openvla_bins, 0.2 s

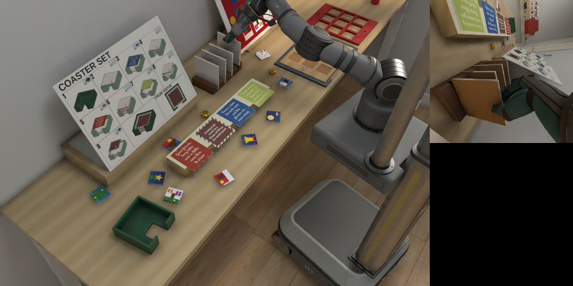R 51 -385 1587, -46 28 84, -59 62 -52, 1, tips 14 31 104, 18 45 105, 5 45 105. Base. Camera 1094, 0 -65 -76

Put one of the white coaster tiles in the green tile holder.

144 129 111 126 131 145 0 128 128 128 128 128 128 128 128 128 128 128 128
